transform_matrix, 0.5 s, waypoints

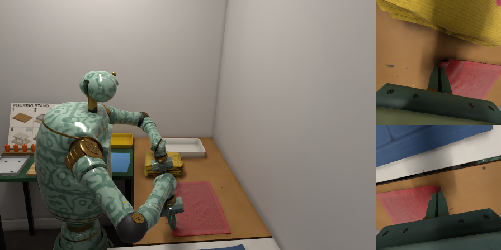R 414 -216 45, 20 0 -98, -98 1 -20, 3. L 417 166 42, 19 0 -98, 98 -1 19, 4. Base. Camera 246 -1241 878, 18 92 -34, 98 -17 7
right matrix: -0.007 -0.979 0.204 0.414 -1.000 0.007 -0.004 -0.216 0.002 -0.204 -0.979 0.045; gripper: 0.003
left matrix: 0.006 0.981 0.193 0.417 1.000 -0.006 0.003 0.166 0.004 0.193 -0.981 0.042; gripper: 0.004
base: 0.000 0.000 0.000

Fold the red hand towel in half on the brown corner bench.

right matrix: -0.019 -0.979 0.205 0.434 -1.000 0.018 -0.004 -0.215 0.001 -0.205 -0.979 0.076; gripper: 0.000
left matrix: -0.014 0.980 0.197 0.438 1.000 0.015 -0.006 0.167 -0.009 0.197 -0.980 0.073; gripper: 0.005
base: 0.000 0.000 -0.001
